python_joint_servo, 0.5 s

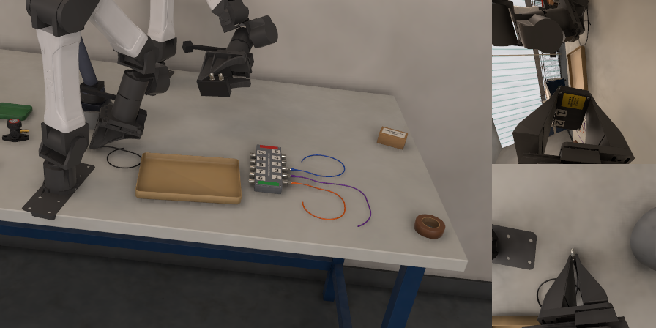R joints 68 -1 136 56 78 46, 58 -131 13, -26 -10 -96, -35 94 0, 8. L joints 21 -1 129 21 27 24, 266 52 127, -10 -91 -39, 21 37 -91, 49. Camera 553 -1230 693, -11 85 -51, 98 19 11
right.servo_j([1.182, -0.014, 2.375, 0.978, 1.365, 0.799])
right.gripper.move(0.008)
left.servo_j([0.358, -0.014, 2.253, 0.370, 0.473, 0.417])
left.gripper.move(0.049)

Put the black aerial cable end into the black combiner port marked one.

right.servo_j([1.187, -0.058, 2.289, 1.095, 1.361, 0.802])
right.gripper.move(0.003)
left.gripper.move(0.045)
